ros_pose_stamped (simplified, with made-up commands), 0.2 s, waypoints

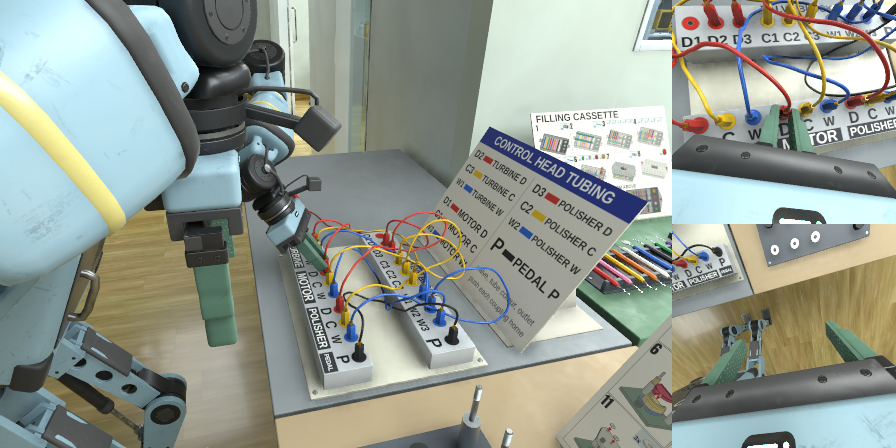R 299 -381 311, 0 0 -100, 0 -100 0, 110. L 455 5 67, 57 -19 -80, -32 -95 0, 14. Base. Camera 326 -694 525, 20 86 -47, 98 -22 1
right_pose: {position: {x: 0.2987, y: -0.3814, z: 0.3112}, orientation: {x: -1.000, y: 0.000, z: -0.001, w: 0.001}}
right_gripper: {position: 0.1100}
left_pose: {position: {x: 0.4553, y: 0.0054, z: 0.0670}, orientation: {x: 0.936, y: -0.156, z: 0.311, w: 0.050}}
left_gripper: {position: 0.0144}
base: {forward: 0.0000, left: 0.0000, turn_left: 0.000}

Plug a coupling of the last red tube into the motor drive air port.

right_pose: {position: {x: 0.2991, y: -0.3815, z: 0.3109}, orientation: {x: -1.000, y: 0.000, z: -0.001, w: 0.001}}
left_pose: {position: {x: 0.4545, y: 0.0055, z: 0.0628}, orientation: {x: 0.938, y: -0.157, z: 0.306, w: 0.049}}
left_gripper: {position: 0.0003}
base: {forward: 0.0000, left: -0.0001, turn_left: 0.000}
